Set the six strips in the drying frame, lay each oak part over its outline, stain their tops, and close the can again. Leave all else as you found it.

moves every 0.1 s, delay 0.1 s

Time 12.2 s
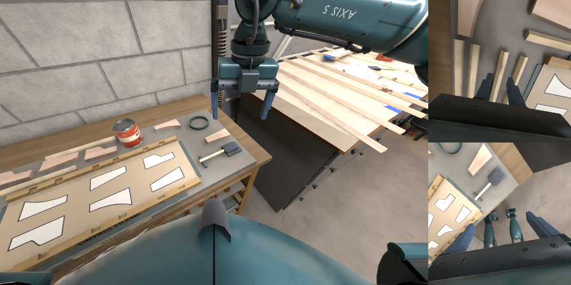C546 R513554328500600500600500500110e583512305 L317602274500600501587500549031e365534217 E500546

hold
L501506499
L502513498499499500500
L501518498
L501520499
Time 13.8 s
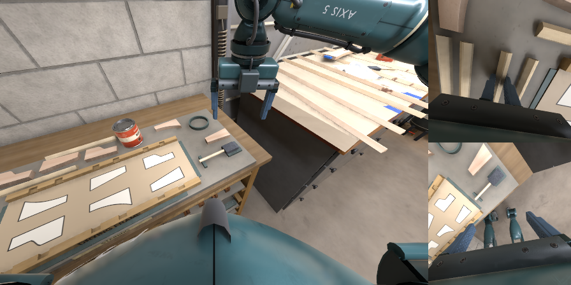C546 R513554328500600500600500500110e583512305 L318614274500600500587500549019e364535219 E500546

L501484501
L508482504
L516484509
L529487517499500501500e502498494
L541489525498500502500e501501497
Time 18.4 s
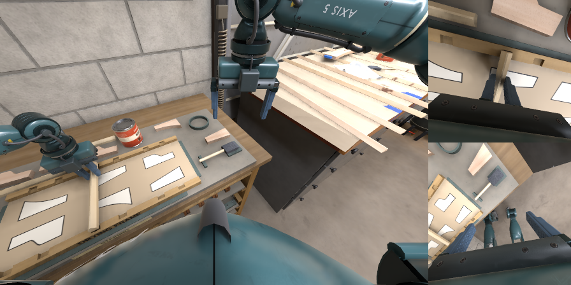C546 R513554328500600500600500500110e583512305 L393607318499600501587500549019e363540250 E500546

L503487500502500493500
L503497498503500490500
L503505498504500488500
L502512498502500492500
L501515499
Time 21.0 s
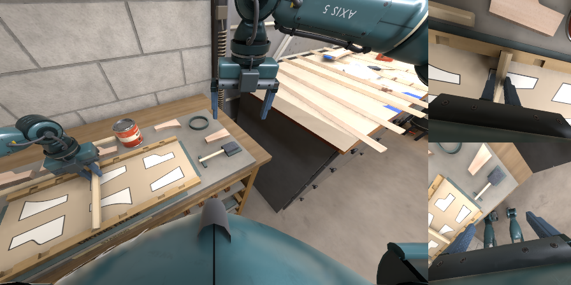C546 R513554328500600500600500500110e583512305 L393609320500600501587499549019e363541251 E500546

hold
hold
L501508499
L501503499
L501494499
L501485499498500500500
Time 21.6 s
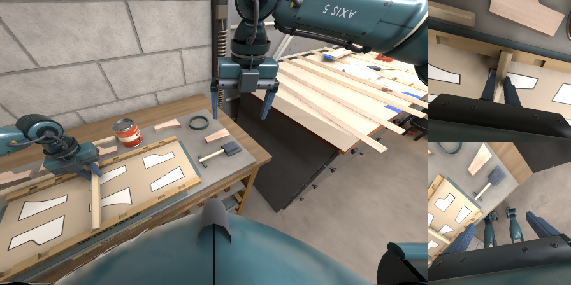C546 R513554328500600500600500500110e583512305 L393609319500600500587500549019e363541251 E500546

L500483499497500503500
L500489498494500506500
L500501497492500508500
L500510496491501509500
L500515497494501506500
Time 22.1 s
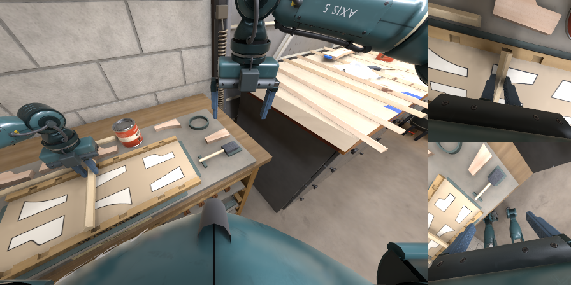C546 R513554328500600500600500500110e583511305 L394604318492599492587511549019e364541255 E500546

L501516499
L500512499
L500507499
hold
L500508499
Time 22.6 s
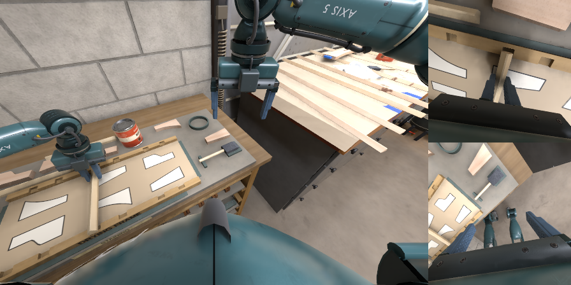C546 R513554328500600500600500500110e583512305 L393609317486598487586518547019e365543259 E500546

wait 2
L499504500501500499500
L499501500501499499500
L498503500
L499506500501499500500
L499509500
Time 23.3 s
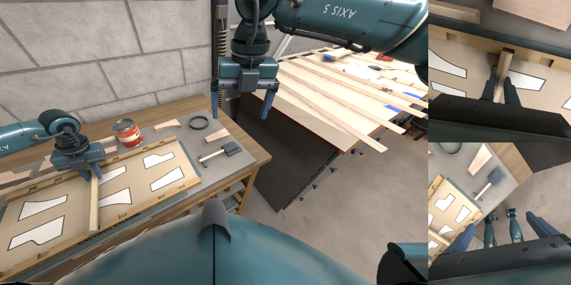C546 R513554328500600500600500500110e583512305 L393609317487598487586517548019e365543259 E500546

L499512500e500498501
L499513502501500500500
L499514504502501499500
L499514506
L499513506502500498500
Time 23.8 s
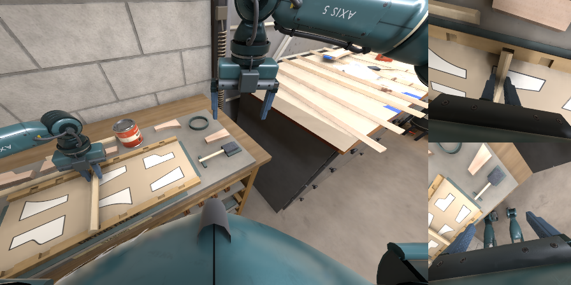C546 R513554328500600500600500500110e583512305 L393610318487598488586517547019e365543260 E500546

L501511505504499497500
L501512505505497495500
L501513503506498493500
L500513501507500491500
L500513501505500493500
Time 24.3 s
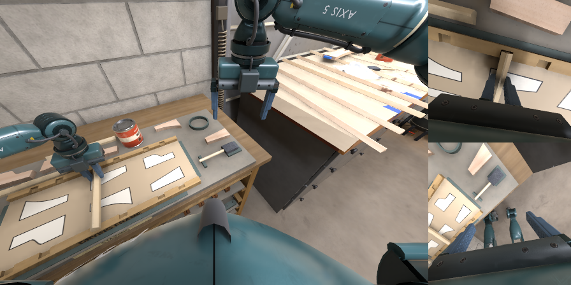C546 R513554328500600500600500500110e583512306 L393611319495600493586508550019e364542256 E500546

hold
L500513501501500499500
hold
hold
L499508501498500504500
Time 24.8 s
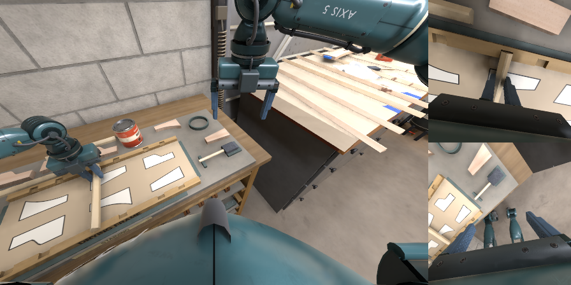C546 R513554328500600500600500500110e583512305 L393611319501600498587500549019e363541253 E500546

L499505502496501508500
L499505502497502508500
L500505503499502506500
L500506503500502505500
L500506504500502504500
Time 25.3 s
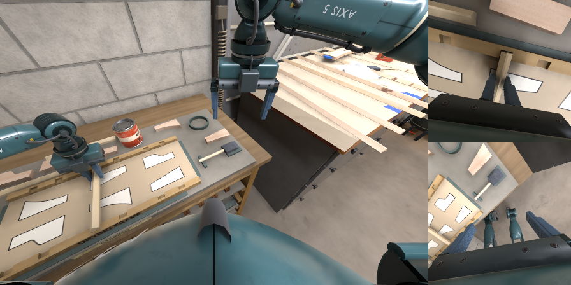C546 R513554328500600500600500500110e583512305 L393611319490599493587512549019e364542257 E500546

L501507504502500500500
L502508504505498496500
L501510502507499493500
L501509500507500491500
L501508499504500493500
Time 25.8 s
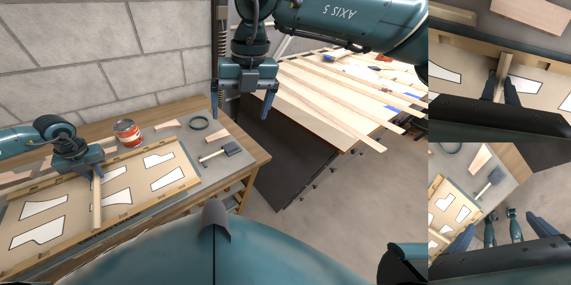C546 R513554328500600500600500500110e583512305 L393612319493600497586508550019e364542255 E500546

hold
L501508499500500499500
hold
hold
L499501500500500500500
hold
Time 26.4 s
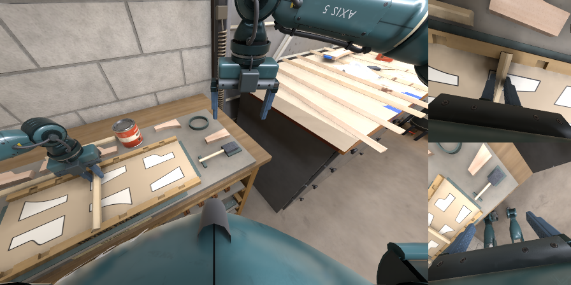C546 R513554328500600500600500500110e583512305 L393612319499600500587501550019e363541252 E500546

hold
L500501500
L500501500500500500512
hold
hold
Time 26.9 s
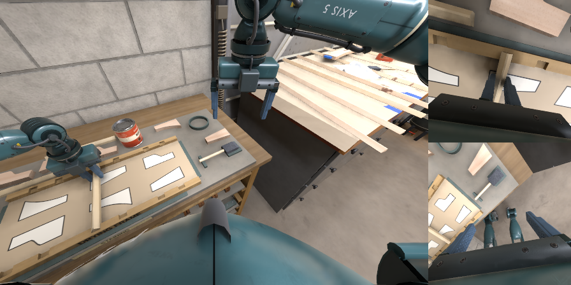C546 R513554328500600500600500500110e583512305 L393612319499600500587501550024e363541251 E500546

hold
hold
L501496500500500499500
L501490499
L495481494500495500500
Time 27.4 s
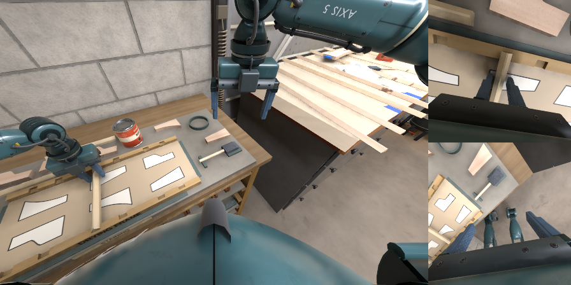C546 R513554328500600500600500500110e583512305 L393611319500600500587500550031e363541251 E500546

L487474488500488500500
L476477480500479500500
L464485472500470500500
L457491469500465499500
L453494472500463499500
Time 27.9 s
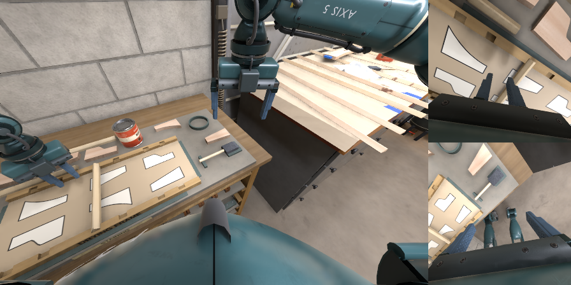C546 R513554328500600500600500500110e583512305 L381600308500600501562500578031e362537238 E500546

L449496480499463500500
L446496488499464500500
L442496496500465500500e500502498
L440497502500466500500e498506509
L441498508499468501500
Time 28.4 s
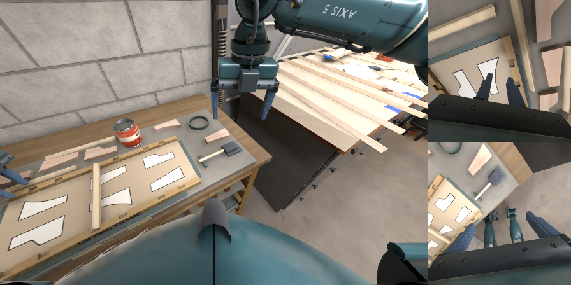C546 R513554328500600500600500500110e583512305 L351598301501600500498500600031e363533226 E500546

L444498510499471501500
L452501510500476501500
L462506508500481501500
L476510506500488501500
L490513504500495501500
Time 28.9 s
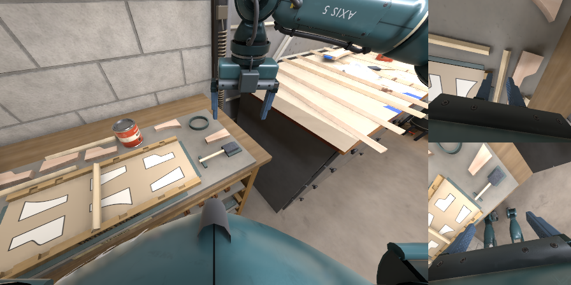C546 R513554328500600500600500500110e583512305 L325599305501600500452501588031e362537239 E500546

L498511502
L500506501
hold
hold
hold
L503507502
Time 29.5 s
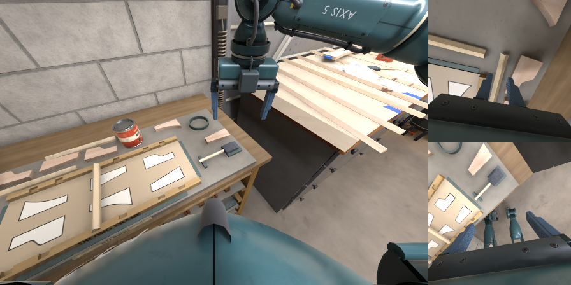C546 R513554328500600500600500500110e583512305 L324603306501600500450500587031e362538242 E500546

L506514504
L506519504500501500500
L503522503
L501521501
L500516500
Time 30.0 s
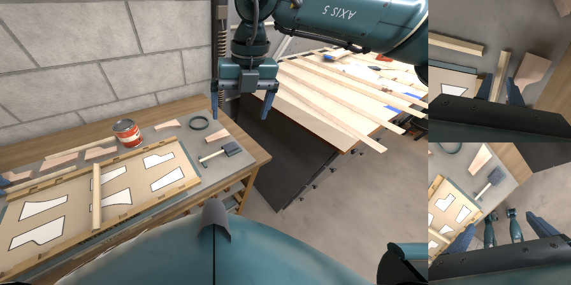C546 R513554328500600500600500500110e583512305 L326610308501600500451500587031e362539244 E500546

L500509500
L500504500500500501469
L500502500
hold
hold
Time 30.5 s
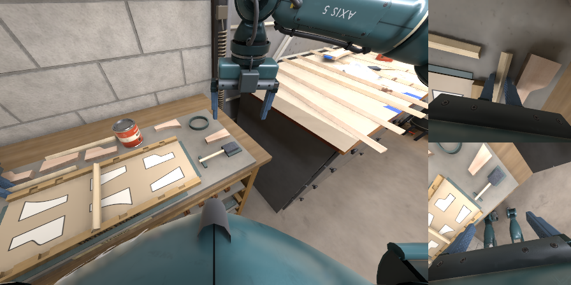C546 R513554328500600500600500500110e583512305 L326615308500600500451500587020e362540245 E500546

L500499501
L500491501
L502480501500501500500
L511471503501504500500
L523468507501509500500
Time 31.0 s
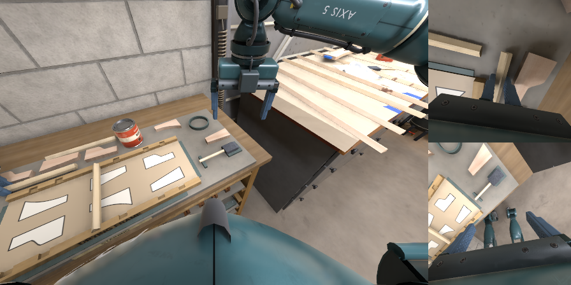C546 R513554328500600500600500500110e583512305 L327611308500600500452500587019e362539243 E500546

L539477512502516500500
L552488517502522500500
L559496519502525500500
L561499519503525499500
L562500519503526499500
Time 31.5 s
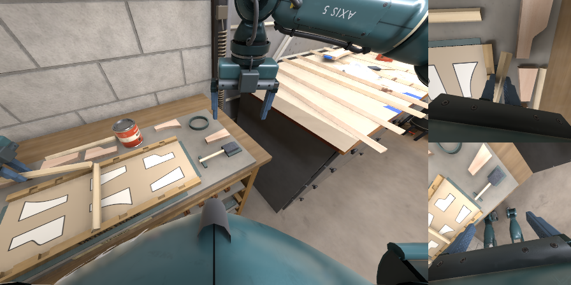C546 R513554328500600500600500500110e583512305 L349601315499600504482496598019e362537239 E500546

L561500519503526499500
L561501520503525498500
L562501519502525498500
L561500519502525498500
L560500518502525498500e505506532
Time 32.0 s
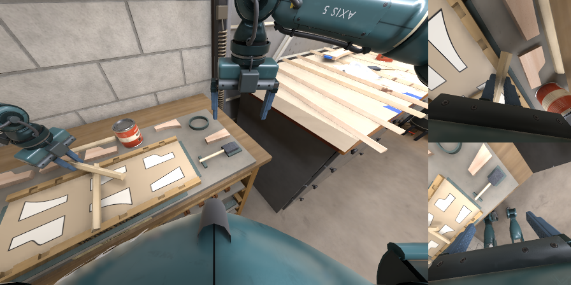C546 R513554328500600500600500500110e583512305 L383601325503600509531491595019e363539248 E500546

L561501518502525498500e508505535
L562500519503525497500e511505538
L560501518502525497500
L558501517502524497500
L550505514502520498500
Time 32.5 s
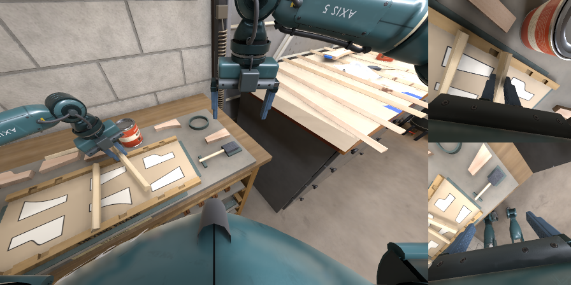C546 R513554328500600500600500500110e583512305 L417601335511599509571486569019e368543268 E500546

L538509511501515498500
L521512506500509499500
L508512502500504499500
L502509500
L500505500
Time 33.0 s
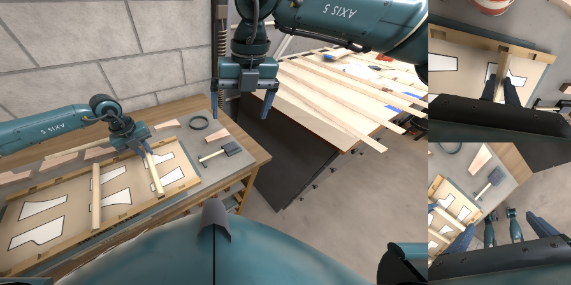C546 R513554328500600500600500500110e583512305 L434605340516598507586483549019e375547280 E500546

hold
hold
hold
L500503501
L499507501
L499508501500500501500
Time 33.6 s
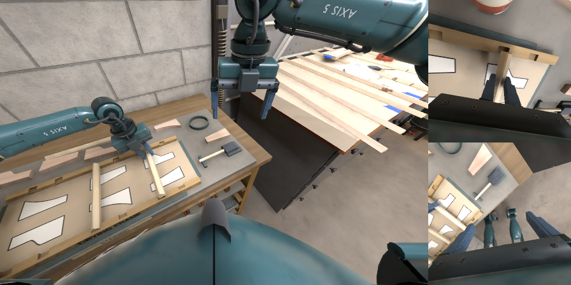C546 R513554328500600500600500500110e583512305 L434607340516598507585482549019e375548280 E500546

L499507501
L498505502501499501500
L496504502500499501500
L494505502500499502500
L494506502500499503500
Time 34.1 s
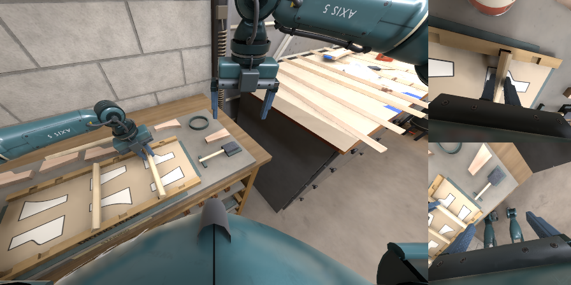C546 R513554328500600500600500500110e583512305 L433610341515599508585483550019e375548280 E500546

L495506500498501504500
L496505500497503506500
L498505500497501509500
L500505500495500510500
L501504500496500507500
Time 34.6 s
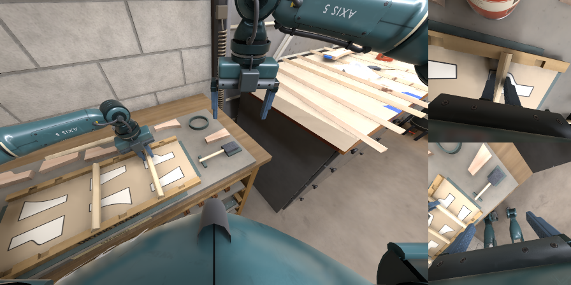C546 R513554328500600500600500500110e583512305 L432611342506600505587493549019e378549284 E500546

L501504500498500503500
hold
hold
hold
L500500500
hold
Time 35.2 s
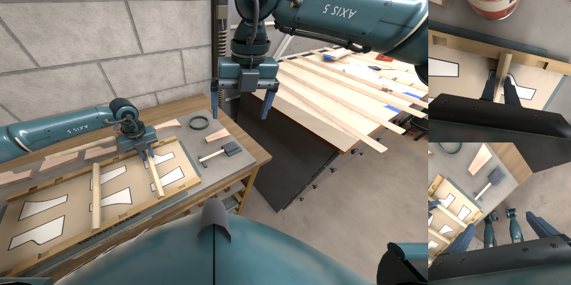C546 R513554328500600500600500500110e583512305 L432611342499600501587500549019e380549287 E500546

hold
hold
L500500500500500500512
hold
hold
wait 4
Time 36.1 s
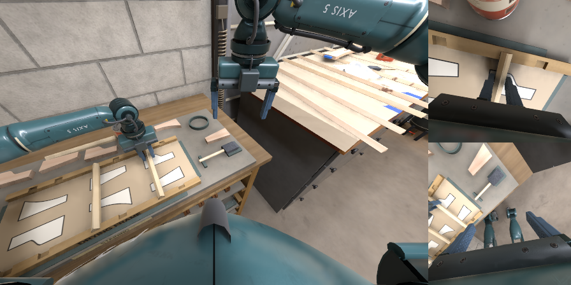C546 R513554328500600500600500500110e583512305 L432611341499600501587500549028e380548287 E500546

hold
L500498500
L501491500
L498482501500502500500
L491474504500507500500
L482468507499514500500
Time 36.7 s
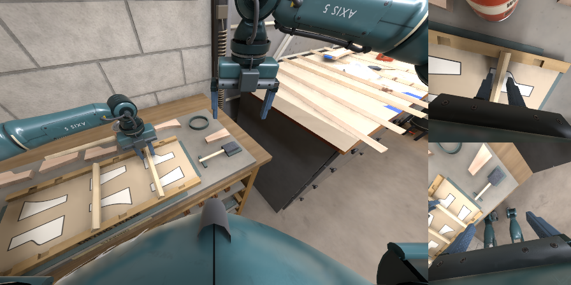C546 R513554328500600500600500500110e583512305 L432607342499600501588500548031e380547287 E500546

L472462512500522500500
L464459515500527500500
L459458517500531500500
L457464518500533500500
L454475519500536500500
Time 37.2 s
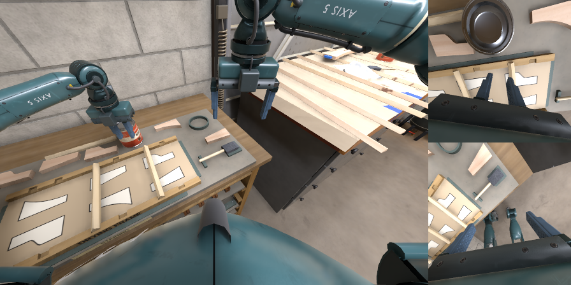C546 R513554328500600500600500500110e583512305 L416586348500600501600500507031e377539283 E500546

L450488520500538501500
L449504521500539501500
L451518520500538501500
L454529519500536501500
L459534517500532501500
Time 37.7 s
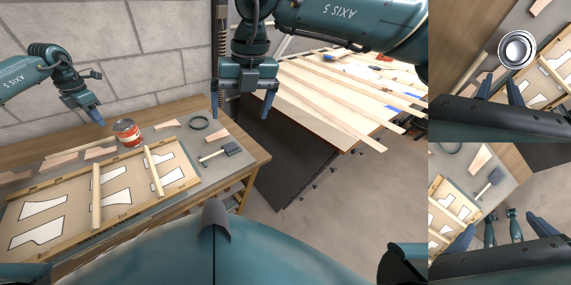C546 R513554328500600500600500500110e583512305 L389583359501600500581500441031e378538285 E500546

L467532513501526501500
L477528509501519501500
L487524505500510501500
L495518503500504501500
L499510501
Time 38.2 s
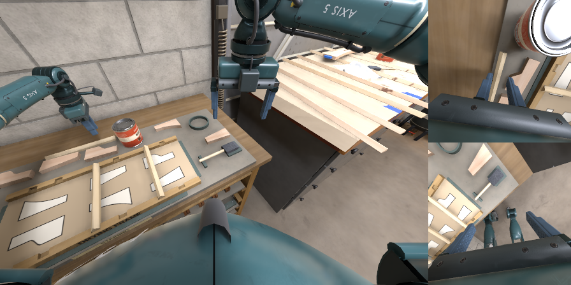C546 R513554328500600500600500500110e583512305 L374598365501600500550499413031e383543291 E500546

hold
L500501500
hold
hold
hold
L498506499
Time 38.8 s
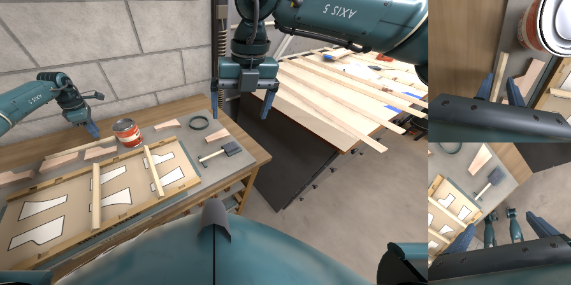C546 R513554328500600500600500500110e583512305 L373601366500600500549500413031e383544291 E500546

L496514497
L496520497
L497522498
L499521500
L500516500
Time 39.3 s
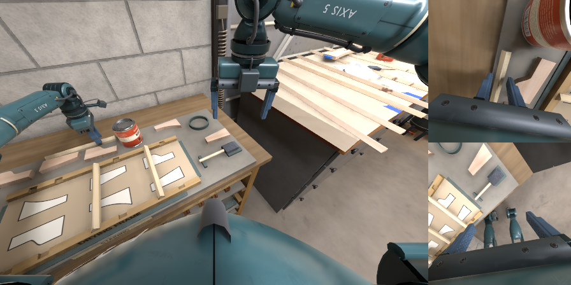C546 R513554328500600500600500500110e583512305 L372610365500600500549500413031e383547290 E500546

L500510500
L500504500500500500469
hold
L500500500
hold
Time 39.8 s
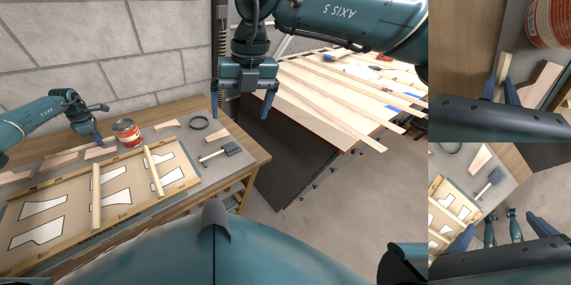C546 R513554328500600500600500500110e583512305 L372614365500600500549500413019e384549291 E500546

L500498500
L500489500
L500477500
L501464500500499500500
L504454499500498500500
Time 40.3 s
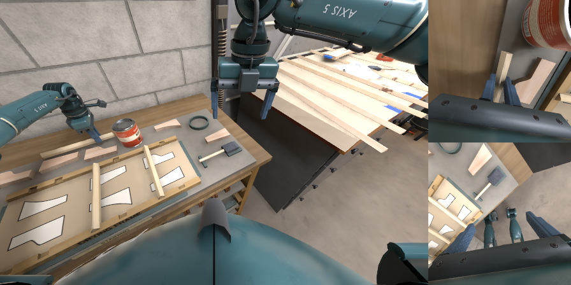C546 R513554328500600500600500500110e583512305 L372607365500600500549500413019e383547290 E500546

L509450498499495500500
L515452497499491500500
L529459495498483499500e497483498
L542468491497475498500e498487496
L554483488497469497500e497496496
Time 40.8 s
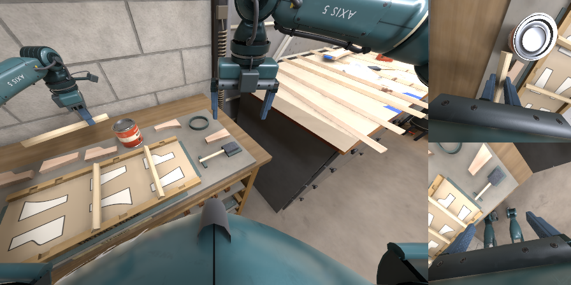C546 R513554328500600500600500500110e583512305 L382582363501600499567498425019e381538288 E500546

L562498487497464496500e498503497
L565509487497462495500e500506500
L566515487498462495500
L564520487498463495500
L563525487499463495500
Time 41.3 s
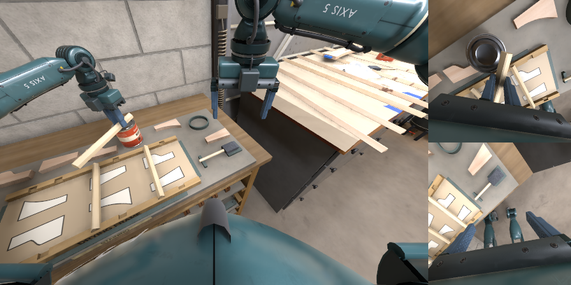C546 R513554328500600499600500500110e583511305 L415583355509600498598491484019e380538287 E500546

L561530489500465495500
L556531490500467495500
L548530491500472496500
L536527493500479497500
L521523496500488498500
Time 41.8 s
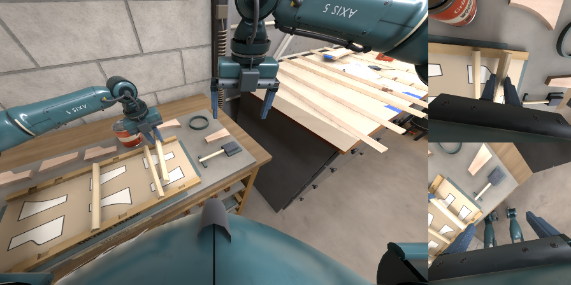C546 R513554328500600500600500500110e583511305 L445599350515599506589484542019e384545291 E500546

L509519498500494499500
L503512499
L501506500
hold
L500501500
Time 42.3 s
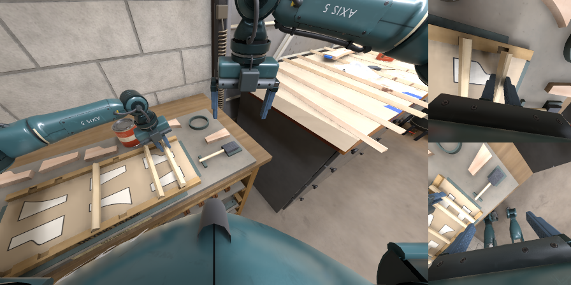C546 R513554328500600500600500500110e583511305 L449606349515599507585483549019e386550292 E500546

hold
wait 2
L500502500
L499505500
L499507500
L499506500
